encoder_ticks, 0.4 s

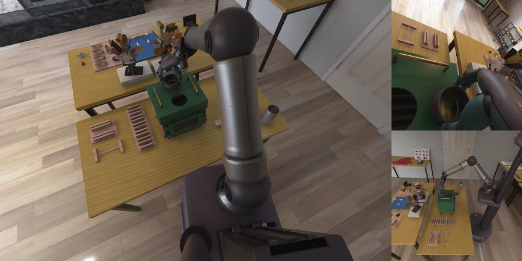R joints -8 44 -1 78 -134 -53 84, 611 180 287, 0 0 -100, 24 97 0, 68, tips 15 5 125, 24 87 125, 6 88 125, -10 42 56, -22 42 51. Torso joints 735. Base. Camera 7 145 881, 46 -7 -88, -14 -99 0
1961,2548,2037,2936,518,1446,3003,68,15,5,125,24,87,125,6,88,125,-10,42,56,-22,42,51,735,0,0,2048

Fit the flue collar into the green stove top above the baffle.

1965,2557,2043,2940,527,1455,2989,53,16,26,123,23,76,125,6,77,124,-10,43,56,-21,42,51,735,0,0,2048
